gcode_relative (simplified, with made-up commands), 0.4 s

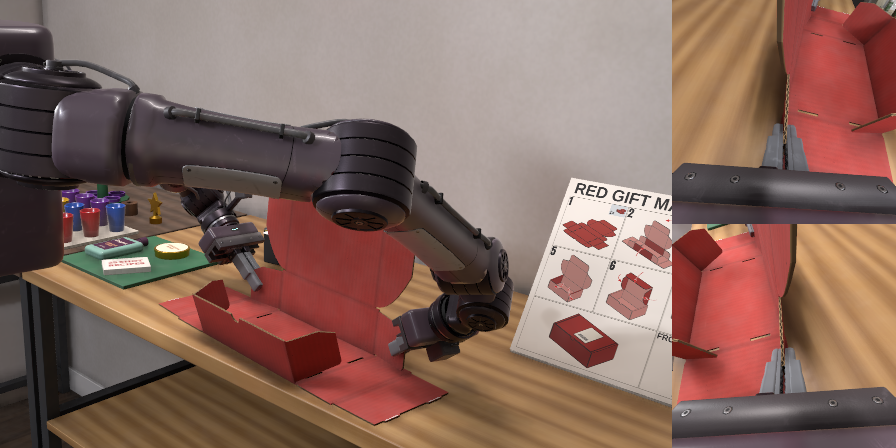R 604 -183 39, 6 78 -62, 99 -14 -8, 3. L 597 177 39, 8 -78 -62, -98 -16 8, 3. Base. Camera -219 -995 543, 62 74 -26, 77 -64 3

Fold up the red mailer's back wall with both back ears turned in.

T1 G91 G1 X-29.9 Y12.5 Z1.4 A-8.7 B0.4 C-28.1 S3.0
T2 G91 G1 X-29.1 Y-12.8 Z1.3 A8.9 B0.3 C27.9 S3.0
